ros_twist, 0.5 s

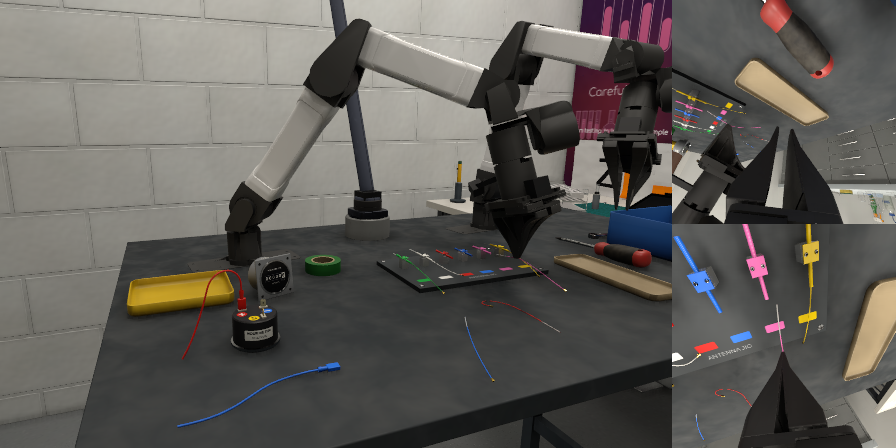R 355 68 44, 27 15 -95, 11 98 18, 0. L 398 269 115, 21 -47 -86, 92 38 1, 13. Camera 859 -524 252, -87 45 -22, 46 89 0

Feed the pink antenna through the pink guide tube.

right_twist: {linear: {x: 0.007, y: 0.002, z: -0.007}, angular: {x: 0.03, y: 0.16, z: 0.27}}
right_gripper: {position: 0.000}
left_twist: {linear: {x: 0.000, y: 0.000, z: 0.000}, angular: {x: 0.00, y: 0.00, z: 0.00}}
left_gripper: {position: 0.013}
